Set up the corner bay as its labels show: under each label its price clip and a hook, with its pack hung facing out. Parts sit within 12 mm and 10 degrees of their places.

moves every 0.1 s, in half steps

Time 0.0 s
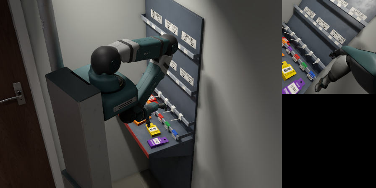C535 R511766584532588534568453557096t515488623i521606624m504606625e523670590

hold
R501512501496500504500
R504532504488500514500
R505558506479500524500
R508580506468500534500
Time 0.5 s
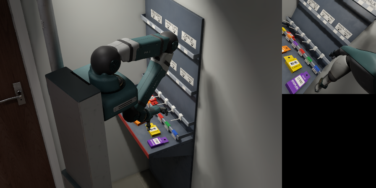C535 R511775585521595524572468561096t515488623i521606624m504606625e524667591

R507590502460500542500
R504584496458502546500
R518542481461508540500
R542488460467514532500
R557444444473520524500
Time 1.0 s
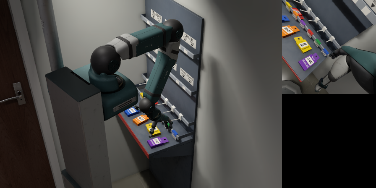C535 R516785579488599492580514559096t515488623i521606624m504606625e528651586

R560428435479520522500
R553422431483520518500
R545420427485520516500
R534420424488518516500
R527418419488518516500
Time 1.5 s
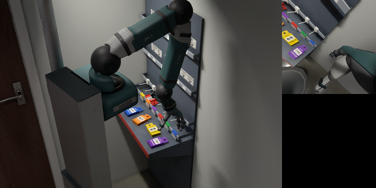C535 R527765561471594483585534541096t515488623i521606624m504606625e533621563

R522418416491518516500
R517418415492518515500
R513420416494518514500
R510418416495518512500
R509418414497516511500
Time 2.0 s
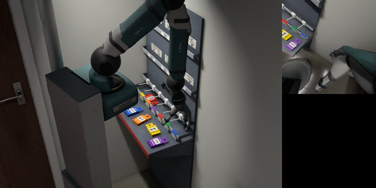C535 R530743541456588484585547524096t515488623i521606624m504606625e523597540

R508418413498516510500
R506418414498516507500
R506420414498516504500
R509420414497516503500
R510420413499516501500
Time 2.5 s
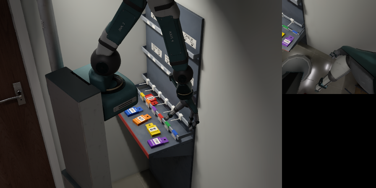C535 R532722519450586489586551511096t515488623i521606624m504606625e503582526

R510420413497514497500
R510420413496514496500
R508422413495512494500
R506420414495512494500
R505420415493510493500
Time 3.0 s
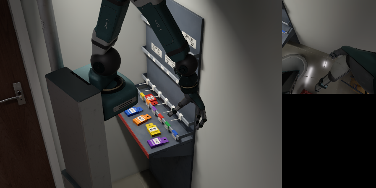C535 R535701498453588492588547498096t515488623i521606624m504606625e483574523

R503418414492510491500
R500418416492510491500
R496418418492510491500
R493416417489510491500
R490416420489508491500
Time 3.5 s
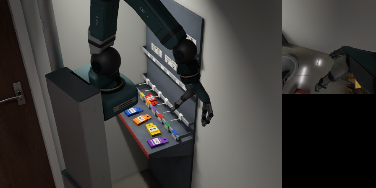C535 R535679477460591489591538486096t515488623i521606624m504606625e470571527

R484414423489508491500
R480412427488508492500
R477410429486508491500
R474410432486508491500
R469408436486508494500
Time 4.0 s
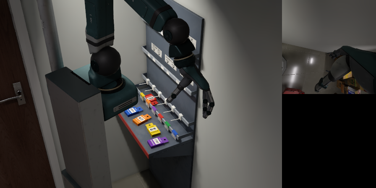C535 R530656460467592481593528476096t515488623i521606624m504606625e462571532

R465408440486506494500
R467420449488506495500
R471438462489506497500
R481460476
hold
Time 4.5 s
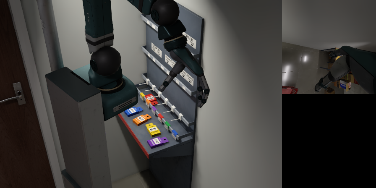C535 R524639450469592475592523469096t515488623i521606624m504606625e458571537

R497498494
R497502497499500499500
R499500499
R499500501500500500500
R500500500m500498500
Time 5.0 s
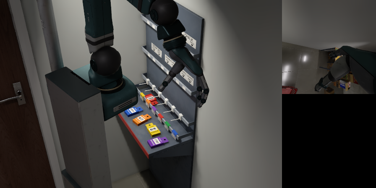C535 R524639450469592474592523469096t515488623i521606624m504606625e458571537

Ri498500500m500481499
Ri496500500m500456485
Ri495500500m501445462
Rm502460457
Ri498500500m502483470
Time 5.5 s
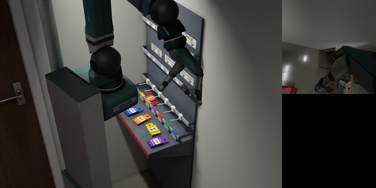C535 R524639449469592474592523469072t515488623i516604624m505545585e458571537

Rm501496488
Rm500499494
Rm500500495
R500502500
R500506500e500506500
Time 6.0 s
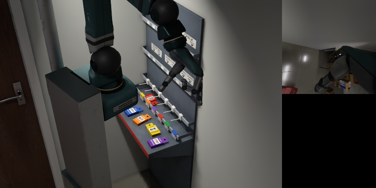C535 R524640449469592474592523469072t515488623i516606624m506543575e458571537

R500514500e499516501
R500520500e499524501
R500526500e499530501
R500534500e500534500
R500542500e500540500
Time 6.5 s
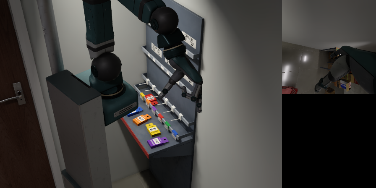C535 R524647449469592474592523469072t515488623i516606624m506543574e458577537

R500548500e500542500
R500552500e500544500
R500552500e500544500
R500548500e500544500
R500544500e500544500
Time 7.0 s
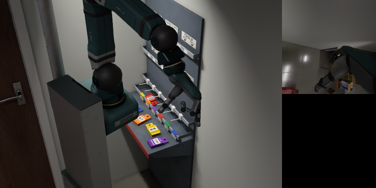C535 R524660449469592474592523469072t515488623i516606624m506543574e458589537

R500542500e499544501
R500542500e499544501
R500542500e499544501
R500544500e500544500
R500546500e500544500
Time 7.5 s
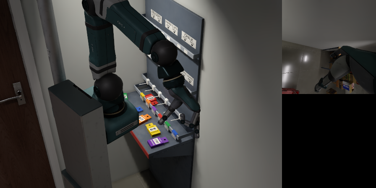C535 R524671449469592474592523469072t515488623i516606624m506543574e458600537

R500544500e500544500
R500544500e499544501
R500542500e499544501
R500544500e500544500
R500542500e499544501
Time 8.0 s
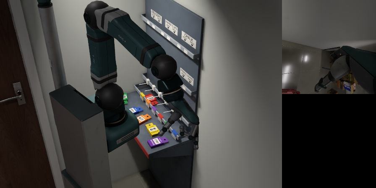C535 R524683449469592474592523469072t515488623i516606624m506543574e458612537

R500546500e500544500
R500544500e500544500
R500542500e500544500
R500542500e499544501
R500542500e499544501
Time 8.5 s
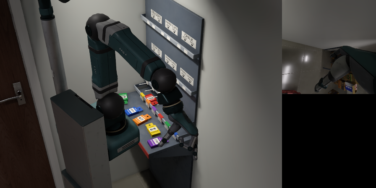C535 R524695449469591474592523469072t515488623i516606624m506543574e458623537

R500544500e500544500
R500546500e500544500
R500544500e500544500
R500542500e499544501
R501542501e499544501
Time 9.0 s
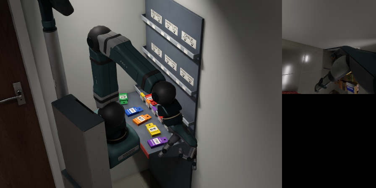C535 R524706449469592474592523469072t515488623i516606624m506543574e458635537

R501546501e500544500
R500544500e500544500
R500544500e500544500
R500544500e500544500
R500544500e500544500
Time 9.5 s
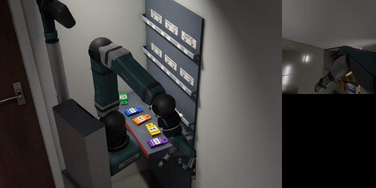C535 R524718449469592474592523469072t515488623i516606624m506543574e458647537

R500544500e500544500
R500544500e500544500
R500542500e500544500
R500540500e499544501
R500534500e499544501
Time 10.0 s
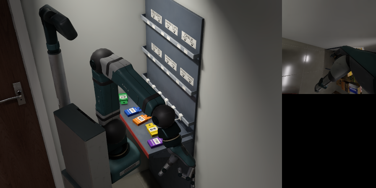C535 R524729449469592474592523469072t515488623i516606624m506543574e458658537

R500530500e499540501
R500522500e499528501
R500514500e500516500
R500508500e500508500
hold
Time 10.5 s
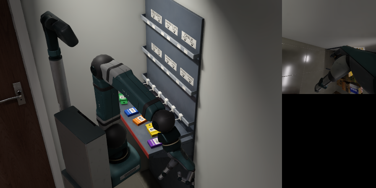C535 R524733449469592474592523469072t515488623i516606624m506543574e458665537

hold
hold
B500500502
B499500507
B499500516
B498500524
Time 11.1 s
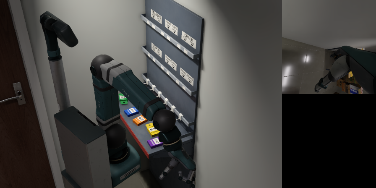C535 R525733451470592474593523471072t515488623i516606624m506543574e458665537

B498500532
B497500538
B496500546
R501500501 B495500552
B495500559
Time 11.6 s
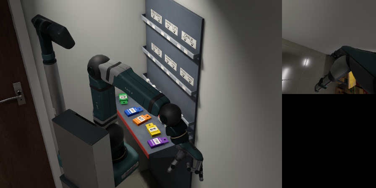C535 R534733461474592469596523485072t515488623i516606624m506543574e454665537

B495500564
B495500569
B494500573
B494499577
B493499581
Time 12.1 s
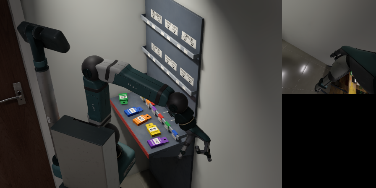C535 R545733483482592464597523510072t515488623i516606624m506543574e449665535

R501502501 B493499584
B493499585
B494499586
B493499587
B493499587
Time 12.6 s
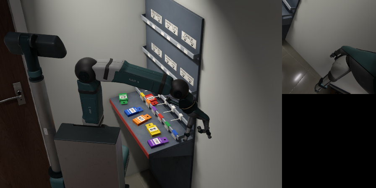C535 R550733511494592460589523539072t515488623i516606624m506543574e443665532

B493499586
B493499583
B493499581
B494499577
B495499574
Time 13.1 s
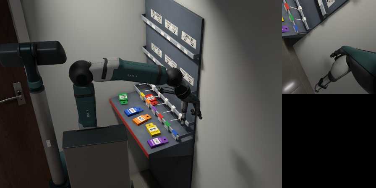C535 R547733539507592460573523564072t515488623i516606624m506543574e438665526

B495499569
B495499565
B495499559
B496499553
B496500546
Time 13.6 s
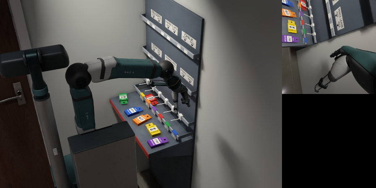C535 R539733559516592463556523579072t515488623i516606624m506543574e436665521

R500500500 B497500539
B498500532
B498500525
B499500518
R501500499 B499500509
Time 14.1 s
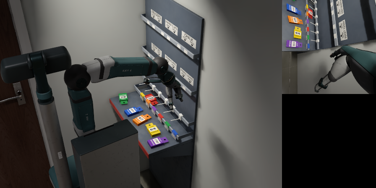C535 R534733567520592465547523585072t515488623i516606624m506543574e435665519

B503500503
B511500500
B523500500
B535500501
B545500502
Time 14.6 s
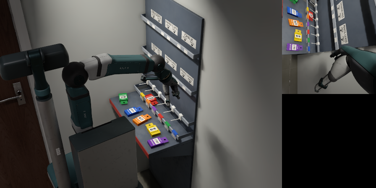C535 R530733574519592465547523585072t515488623i516606624m506543574e431665526

B554500503
B561500503
B565500502
B567500501
B568500501
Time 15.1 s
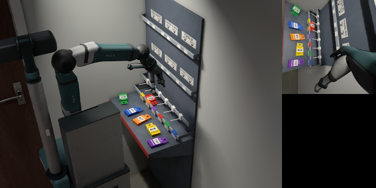C535 R513733602520592465547523585072t515488623i516606624m506543574e415665554

B565500501
B560500501
B552500500
B544500500
B534500500
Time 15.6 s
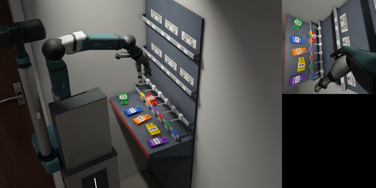C535 R498733628520591465547523585072t515488623i516606624m506543574e400665579

B522500500
B510500500
hold
hold
hold
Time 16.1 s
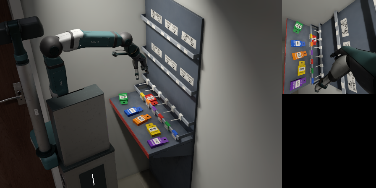C535 R495733633520592465546523586072t515488623i516606624m506543574e397665584

hold
hold
hold
hold
hold
Rt501500500i504503499
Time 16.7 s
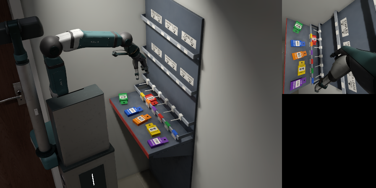C535 R495733633520592465547523585072t515488623i516606624m506543574e397665584

Rt500507502i504500501
Rt498515503i504498501
Rt496514503i503496502
Rt498514502i503501500
Rt500513501
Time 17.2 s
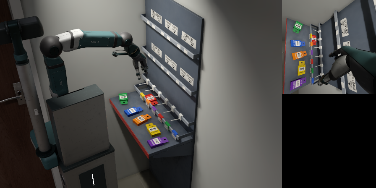C535 R495733633520592465547523585056t513503626i521604625m506543574e397665584

Rt501513501i500501500
Rt502512501
Rt502512500i500499500
Rt502512500i500499500
Rt501511500i500498501
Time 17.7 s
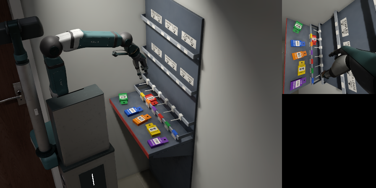C535 R495733633520592465547523585036t515522627i522604625m506543574e397665584

Rt502511499i500496501
R503502500t501508499i500497501
R511516501503506497500t501504499i500499500
R524534500509514495500t500503499i500499500
R540556499515520492500t500503499
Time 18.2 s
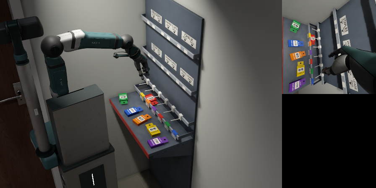C535 R497737633520592467551519584023t517534626i522600626m506543574e398665585

R552572499519526488500t501504499i500498500
R558580499521528487500t501504499i500497500
R560584498522528486500t501504499i500497500
R560586498525528486500i500496500
R561586496525526486500t500502499i499496500
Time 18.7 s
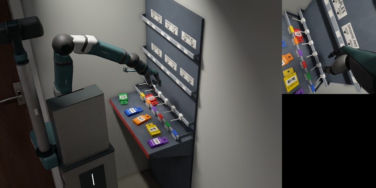C535 R512757634523595480571498570016t518539625i522596626m506543574e411665591

R561584496525526486500t500502499i500495500
R560586498525524486500t500502499i500495500
R560584498525522486500t500503499i500496500
R554578497523520487500t501503499i500496500
R541560498519516488500i500497500
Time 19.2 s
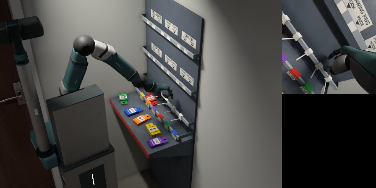C535 R528779634531595495583476551008t518543623i521589626m506543574e432671598

R527540497513510491500i500497500
R514520498
R507510499503502497500
hold
R501502499t500499500
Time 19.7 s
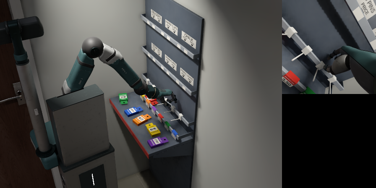C535 R532785634534594499584470545006t519544623i521586626m506543574e439675600

hold
hold
hold
R504518502
R510534502
R508540503
